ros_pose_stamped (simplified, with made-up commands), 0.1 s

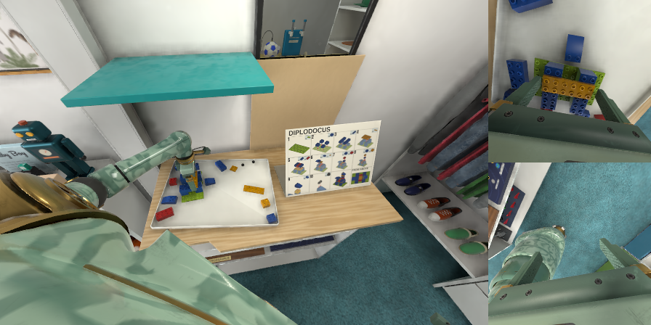R 246 -329 -4, 0 0 -100, 0 -100 0, 110. L 377 464 65, 0 -1 -100, -73 -69 0, 105. Base. Head 31 47. Camera 111 41 646, 58 35 -73, 51 -86 0
right_pose: {position: {x: 0.2464, y: -0.3292, z: -0.0043}, orientation: {x: -1.000, y: 0.000, z: 0.000, w: 0.000}}
right_gripper: {position: 0.1100}
left_pose: {position: {x: 0.3773, y: 0.4642, z: 0.0646}, orientation: {x: 0.919, y: -0.395, z: 0.003, w: 0.002}}
left_gripper: {position: 0.1046}
base: {forward: 0.0000, left: 0.0000, turn_left: 0.000}
head: {pan: 0.540, tilt: 0.821}

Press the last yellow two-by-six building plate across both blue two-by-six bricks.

right_pose: {position: {x: 0.2464, y: -0.3291, z: -0.0043}, orientation: {x: -1.000, y: 0.000, z: 0.000, w: 0.000}}
left_pose: {position: {x: 0.3791, y: 0.4617, z: 0.0706}, orientation: {x: 0.920, y: -0.391, z: 0.005, w: 0.000}}
base: {forward: 0.0000, left: -0.0001, turn_left: 0.000}
head: {pan: 0.538, tilt: 0.821}
